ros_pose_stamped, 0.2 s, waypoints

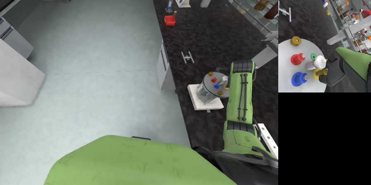R 546 -507 1048, -20 -27 -94, 80 -60 0, 6, tips 16 31 124, 16 60 125, 7 45 63, -10 43 56. Base. Camera 115 8 1589, 48 6 -87, 13 -99 0
pose: {position: {x: 0.5456, y: -0.5066, z: 1.0483}, orientation: {x: 0.883, y: 0.438, z: -0.150, w: 0.076}}
gripper: {position: 0.0063}
thumb: {thumb_x: 0.0163, thumb_y: 0.0311, thumb_z: 0.1241}
index: {index_x: 0.0163, index_y: 0.0602, index_z: 0.1253}
middle: {middle_x: 0.0067, middle_y: 0.0446, middle_z: 0.0630}
ring: {ring_x: -0.0100, ring_y: 0.0431, ring_z: 0.0556}
base: {forward: 0.0000, left: 0.0000, turn_left: 0.000}

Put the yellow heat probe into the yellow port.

pose: {position: {x: 0.5456, y: -0.5059, z: 1.0360}, orientation: {x: 0.880, y: 0.444, z: -0.148, w: 0.077}}
gripper: {position: 0.0000}
thumb: {thumb_x: 0.0185, thumb_y: 0.0472, thumb_z: 0.1190}
index: {index_x: 0.0184, index_y: 0.0443, index_z: 0.1201}
middle: {middle_x: 0.0067, middle_y: 0.0446, middle_z: 0.0629}
ring: {ring_x: -0.0100, ring_y: 0.0432, ring_z: 0.0556}
